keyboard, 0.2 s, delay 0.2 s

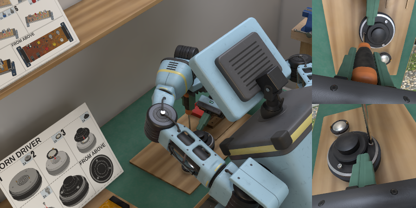R 74 1293 1552, -54 53 -65, -77 -1 64, 0. L 33 1159 1532, -1 100 -1, 62 0 -79, 29. Base. Camera 1360, -4 60 80, 100 7 0

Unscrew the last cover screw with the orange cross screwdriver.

L> q25 x29
